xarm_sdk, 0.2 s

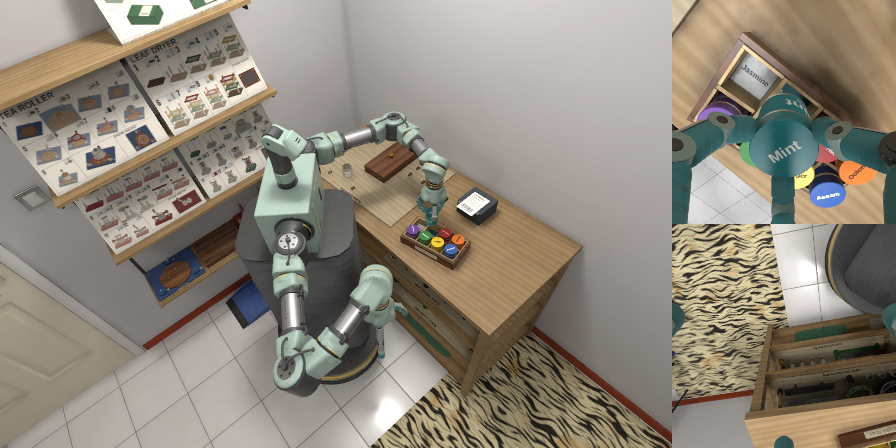R 299 -400 259, 0 0 -100, 0 100 0, 142, tips 0 -82 147, 71 41 147, -71 41 147. L 506 117 145, -1 0 -100, 86 51 -1, 41, tips 0 29 145, 26 -14 146, -23 -14 145. Base. Camera 339 -880 1306, -14 63 -76, 99 4 -14
right.set_servo_cartesian([298.6, -400.4, 258.7, 179.9, -0.1, -180.0])
right.set_gripper_position(850)
right.move_thumb(0.0, -81.8, 146.7)
right.move_index(70.7, 40.8, 146.7)
right.move_middle(-70.7, 40.8, 146.7)
left.set_servo_cartesian([506.4, 117.5, 144.8, -179.7, -0.3, 120.3])
left.set_gripper_position(248)
left.move_thumb(0.0, 29.3, 145.4)
left.move_index(25.7, -14.2, 145.7)
left.move_middle(-23.5, -14.5, 144.9)
base.move(0.0, 0.0, 0.0)

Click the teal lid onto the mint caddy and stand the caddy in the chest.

right.set_servo_cartesian([298.5, -399.9, 258.9, 180.0, -0.1, -180.0])
left.set_servo_cartesian([511.6, 102.8, 139.6, -179.7, 0.0, 120.6])
left.set_gripper_position(157)
left.move_thumb(0.0, 4.1, 134.2)
left.move_index(-5.4, 3.7, 127.6)
left.move_middle(5.5, 2.6, 126.9)
base.move(0.1, 0.0, 0.0)
